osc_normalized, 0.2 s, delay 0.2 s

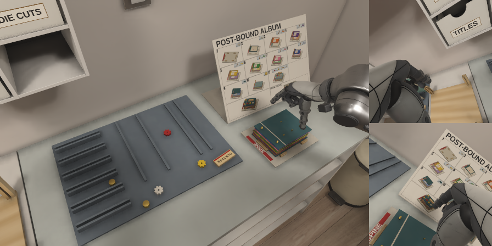R 349 -524 908, 10 -1 -100, 92 -39 9, 74, tips 9 -10 133, 17 112 134, 7 47 80, -11 44 71. L 673 250 1166, 0 0 -100, -100 0 0, 104, tips 9 10 133, 25 -112 135, 7 -113 135, -11 -113 131. Base. Camera 280 118 1473, 40 -54 -74, -81 -59 0

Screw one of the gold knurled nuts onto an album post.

[0.000, 0.000, 0.000, 0.000, 0.000, 0.000, -0.43, 0.000, 0.000, 0.000, 0.000, 0.000, 0.000, 0.000, 0.000, 0.000, 0.000, 0.000, 0.000, 0.000, 0.000, 0.000, 0.000, 0.000, 0.000, -1.00, 0.000, 0.000, 0.000, 0.000, 0.000, 0.000, 0.000, 0.000, 0.000, 0.000, 0.000, 0.000, 0.000, 0.000, -0.002]
